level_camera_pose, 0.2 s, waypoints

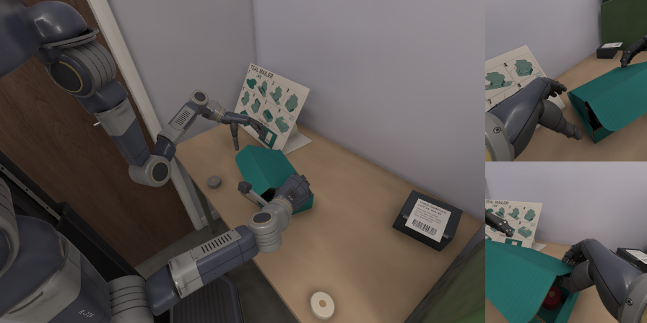R 74 533 469, -2 71 71, 79 -42 44, 29, tips 15 25 124, 21 69 125, 4 70 125, -13 71 122, -28 72 109. L -34 512 686, 31 89 -33, -95 26 -17, 93, tips 15 7 125, 21 -100 126, 4 -101 125, -13 -101 122, -27 -99 105. Base. Camera 649, -8 66 74, 99 12 0
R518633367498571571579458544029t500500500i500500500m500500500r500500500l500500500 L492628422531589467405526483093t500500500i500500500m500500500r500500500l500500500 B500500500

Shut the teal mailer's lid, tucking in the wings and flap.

R518634367497571570580459544016t502504499m501498499r500492498 L488625421525594479405521479092l500498499
